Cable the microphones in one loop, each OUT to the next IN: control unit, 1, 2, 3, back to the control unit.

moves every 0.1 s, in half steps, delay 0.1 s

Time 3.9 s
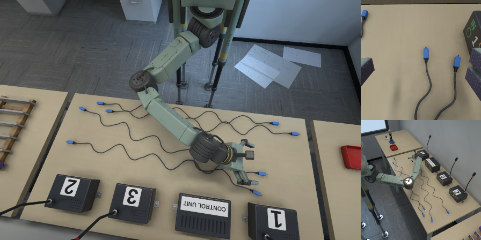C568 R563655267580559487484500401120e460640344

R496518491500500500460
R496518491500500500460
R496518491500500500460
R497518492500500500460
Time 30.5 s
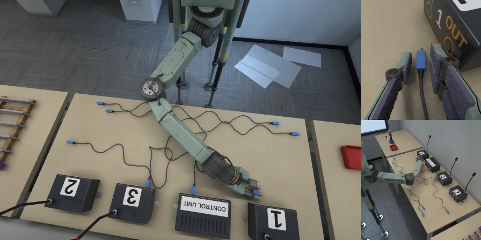C568 R571680243573558465457500410026e469640335

hold
hold
hold
hold
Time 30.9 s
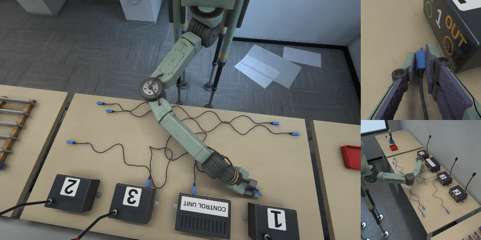C568 R570680243573558465457499410014e469640335

hold
hold
R502486510500506500500
R503472522500512500500
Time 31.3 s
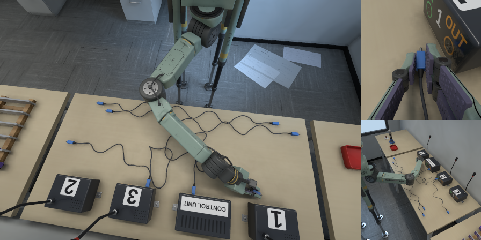C568 R571680243573558464456500410013e469640335

R504462527500522500500
R503464525501532502500
R505468525501534502500e500380507
R508470526502532499500e503420508
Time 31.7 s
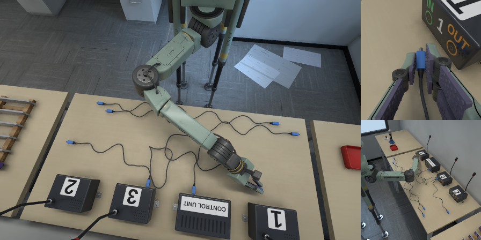C568 R571673248565559452441499419013e466624337

R515474526502534499500e502470503
R520476525502538499500e504510495
R528478519500540500500e515532483
R534486513499540498500e533536470
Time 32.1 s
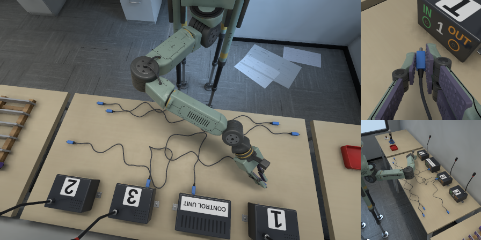C568 R575668254552559438423500436013e466615338

R541496506499540498500e550528460
R543502502499540498500e564514456
R543506499500540500500e579504453
R541512496500538500500e586504455
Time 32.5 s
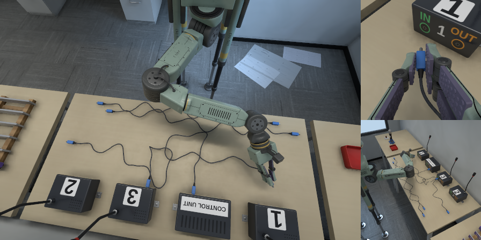C568 R583667255533558426409500459013e476620330

R539516493500538500500
R539516493500538500500
R536516489500538500500
R533520484500538500500
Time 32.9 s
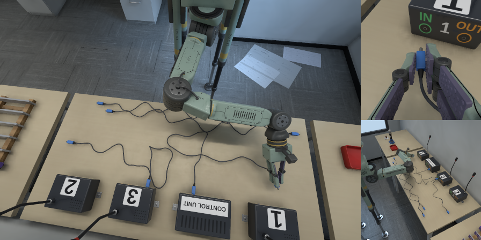C568 R591670253512558420401500485013e494622322

R523520474500538500500
R512516468498538501500
R500510466498528501500
R498506472
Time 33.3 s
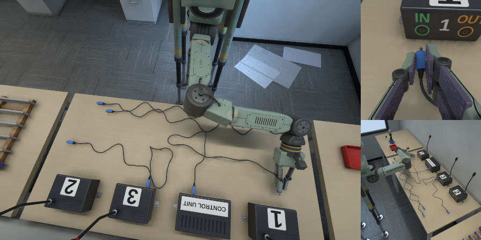C568 R595673248490558419401500512013e512626317

R496504481
hold
hold
hold
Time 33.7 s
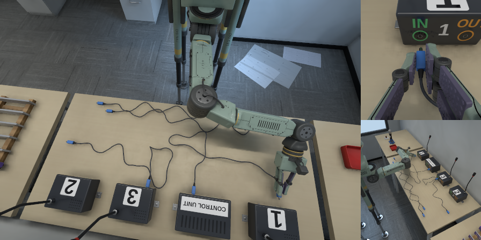C568 R595674245488558419401500515013e515627317

R499502484
R498502470502502499500
R497502468
R500500478500500500500
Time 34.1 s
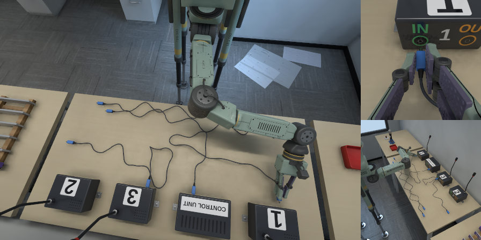C568 R594675241487559420401500516013e516627317

R499500484
R498500487
R498500487
R497500485
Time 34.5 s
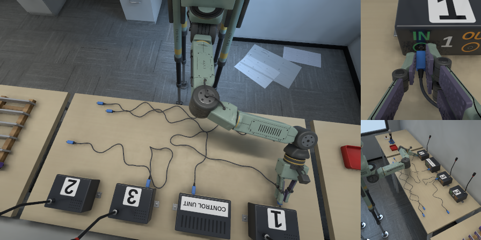C568 R594675238487558420401500515014e517628317

R495500482
R495502479497500499500
R493502476
R491502472493500500500
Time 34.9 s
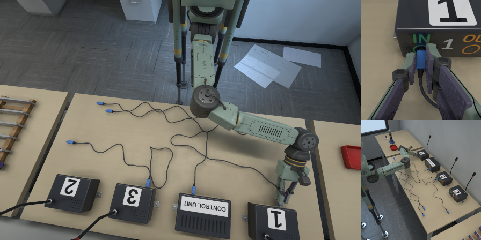C568 R594674237487559421401500515013e518628317

hold
hold
R496502491497502499500
R498502501500502500500
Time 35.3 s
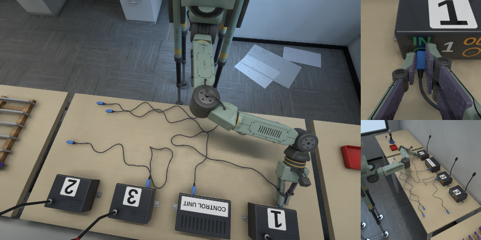C568 R594674236488558420401500515013e518628317

R499502503
R499502503500500500500
hold
hold
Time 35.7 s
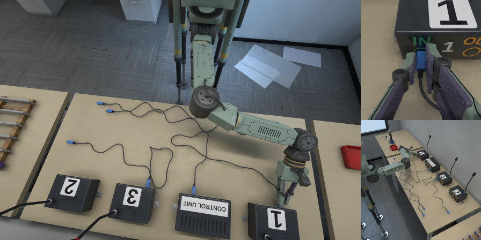C568 R594674236488558420401500515013e517628317

R498502501
R497502495500498500500
R492502488500494500500
R490504482498494501500
R490504478
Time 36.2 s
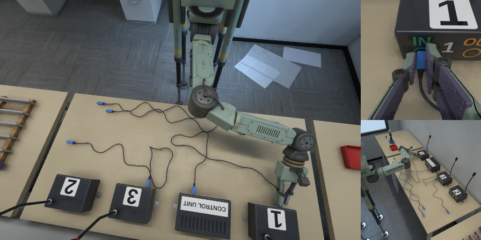C568 R594674236490558419401500512013e516628317

hold
hold
R496504491497502499500
R501502502499502498500
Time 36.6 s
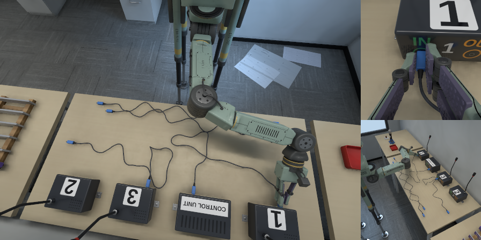C568 R593674236491559420401500511013e516628317

R502502503
R499502503500500500500
hold
hold
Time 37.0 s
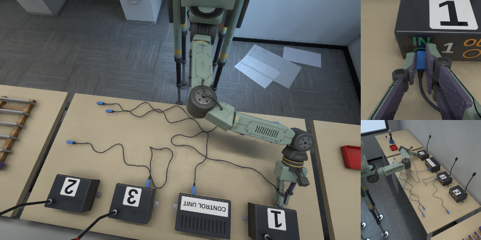C568 R593674236491558419401500511013e515628317

R501502502501502502513
hold
hold
hold
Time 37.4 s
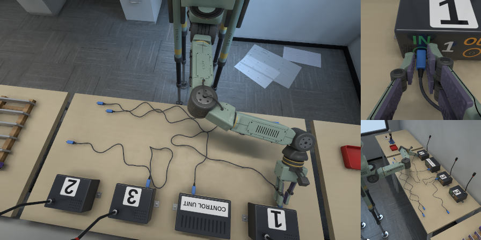C568 R594675236490558419401500512020e516628317

R500498500
hold
R501496502
R501478509
R502458520500496500500e487472502
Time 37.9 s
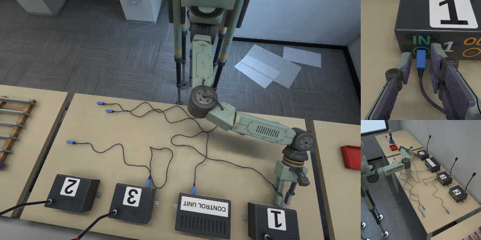C568 R594674236490559420401500512026e516628317

R504446531500484500500e465464505
R507448539502470499500e445464509
R509454545502462499500
R511462551500462500500
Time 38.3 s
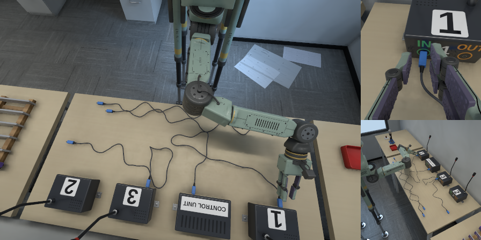C568 R595665242499559419400500501026e509622318

R513470557500460500500
R515478560500460500500
R514482563500460500500
R514488566500462500500
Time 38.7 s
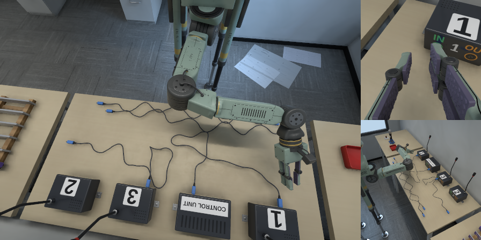C568 R597658254522558422404500473026e496618321

R513492564502462499500
R514496566503460501500
R514500566503460501500e454494522
R516504565500462500500e459490521
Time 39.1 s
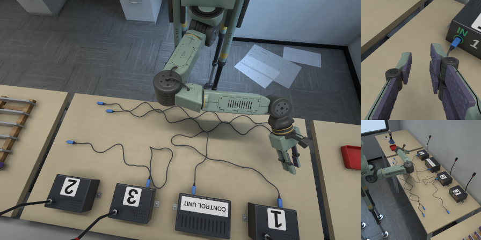C568 R600656267542559431415500448026e485617326

R514510566500460500500e463498521
R514514566500460500500e465500519
R513518564502460499500
R513522561502462499500
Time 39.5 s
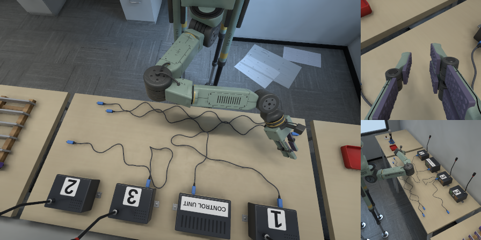C568 R603658281560559445433499426026e478617330

R512530562501460502500
R511532558501462502500
R511534558500460500500e490480510
R510536554502460499500e497472507
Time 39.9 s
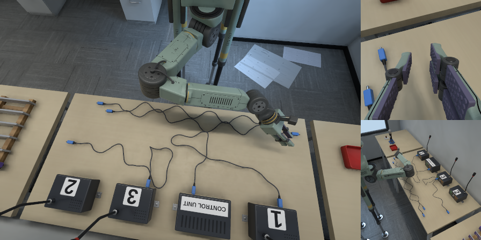C568 R605663294572559463455499411026e473616332

R507534546503460501500e504472502
R506528537501462502500
R504514524500476500500
R502506510500490500500
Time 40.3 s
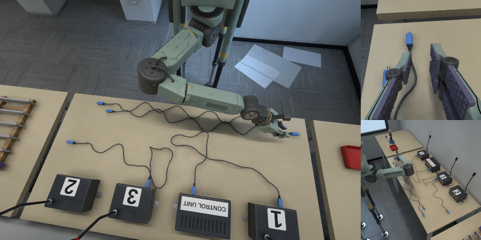C568 R607670303579559485481500402026e473612333

hold
hold
R527504501
R554510501
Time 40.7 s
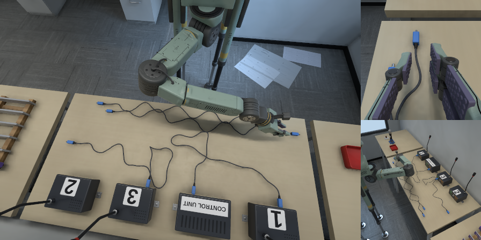C568 R608670305580559488486500401026e473614333

R571516504
R564518502
R552522501
R539526500500498500500
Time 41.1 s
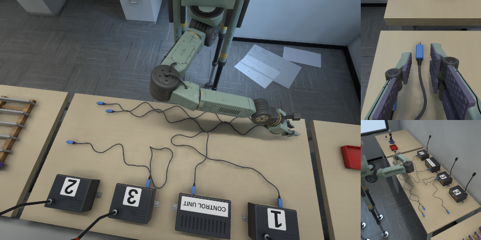C568 R620673305580559489486500401026e485614326

R526528499
R514528500e516518491
R506520498e509508496
R503510501
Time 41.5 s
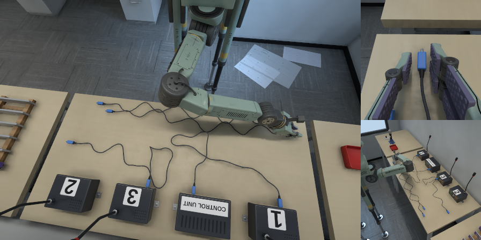C568 R626679305580560490487500401026e491618323

hold
hold
R500502500500500500500
R500502500500500500474
hold
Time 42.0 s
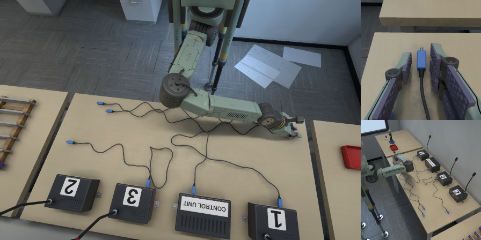C568 R626680305580559489487500401026e491618323

hold
hold
hold
hold
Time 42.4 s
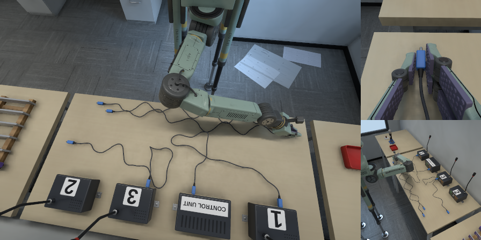C568 R626680305580559489487500401014e491619323

hold
hold
hold
hold
R499476498500504500500
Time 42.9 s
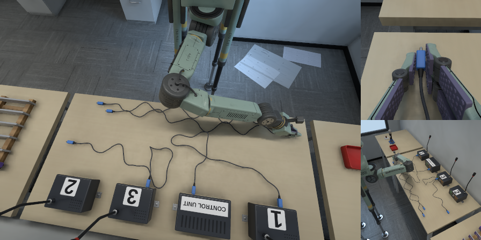C568 R626680305580559489487500401013e491619323

R495452496500510500500
R488436486500522500500
R478440476500534500500
R467448462500538500500
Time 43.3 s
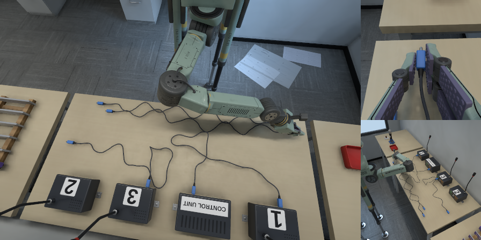C568 R625672304579559483479500402013e489616324

R458456454499540498500
R452468448499540498500
R451478447500540500500e481506508
R448488446500538500500e486504507
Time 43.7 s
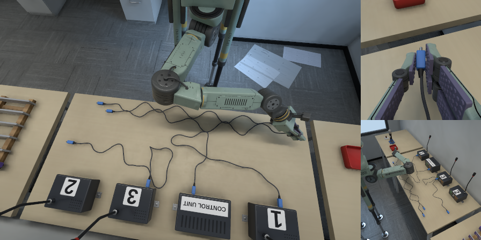C568 R617663295571559462453500412013e484618326

R448492446500538500500e489508505
R447498444500540500500e492510503
R448502446500540500500e494504502
R446506447498540501500e502510499
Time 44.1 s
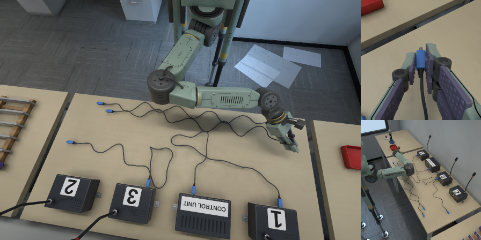C568 R606661284558559444431500428013e481619328

R446508447498538501500e503512498
R449512448500538500500e505508497
R449516448500538500500
R449518448500540500500
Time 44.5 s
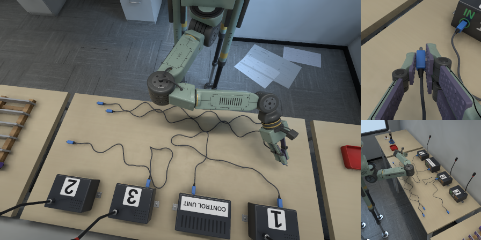C568 R595663273541559430413500450013e481621327

R449522450500538500500
R449528450498540501500
R451532451499540503500
R460530452501538502500
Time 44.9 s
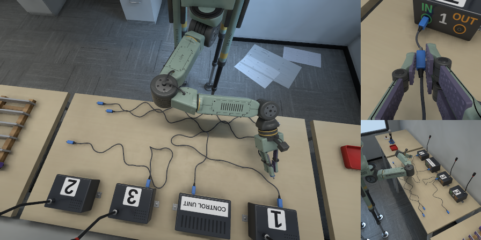C568 R584667262520559422403500476013e483625326

R464526452500538500500
R471522454500540500500
R479516459500538500500
R488510465500524500500e537498487
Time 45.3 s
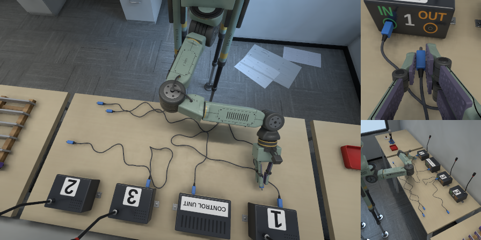C568 R576673252497559419400500503013e491629323

R493506473e518496495
R497502485
hold
hold
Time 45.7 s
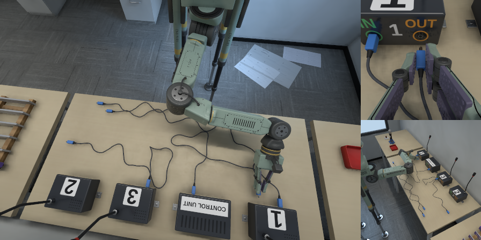C568 R575675247489559420401500514013e496629321

hold
R499498488
R498498477498502501500
R497498475
